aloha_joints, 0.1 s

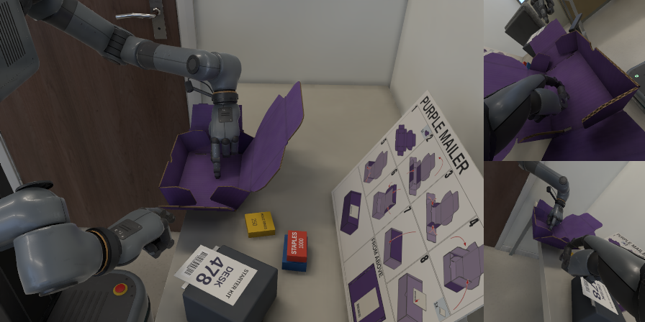R joints -12 36 5 124 80 -70 -48, 446 -232 862, 16 29 -94, 46 82 33, 0, tips 35 77 95, 30 110 121, 6 41 65, -13 38 59. L joints 22 40 -31 103 69 -73 -44, 514 137 796, -1 5 -100, -16 99 5, 0, tips 35 -77 95, 29 -110 121, 6 -40 64, -13 -37 59. Torso joints 650. Base. Camera 647 -687 1394, -8 80 -59, 100 8 -2
[0.381, 0.700, -0.548, 1.793, 1.207, -1.273, -0.763, 0.00, 0.035, -0.077, 0.095, 0.029, -0.110, 0.121, 0.006, -0.040, 0.064, -0.013, -0.037, 0.059, -0.214, 0.625, 0.095, 2.167, 1.402, -1.220, -0.846, 0.00, 0.035, 0.077, 0.095, 0.030, 0.110, 0.121, 0.006, 0.041, 0.065, -0.013, 0.038, 0.059, 0.650, 0.000, 0.000, 0.000]

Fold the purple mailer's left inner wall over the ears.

[0.398, 0.692, -0.600, 1.767, 1.139, -1.283, -0.729, 0.00, 0.035, -0.077, 0.095, 0.028, -0.095, 0.125, 0.006, -0.040, 0.064, -0.013, -0.038, 0.059, -0.112, 0.671, 0.115, 2.140, 1.450, -1.283, -0.788, 0.00, 0.035, 0.078, 0.095, 0.030, 0.111, 0.121, 0.006, 0.041, 0.065, -0.013, 0.038, 0.059, 0.648, 0.000, 0.000, 0.000]
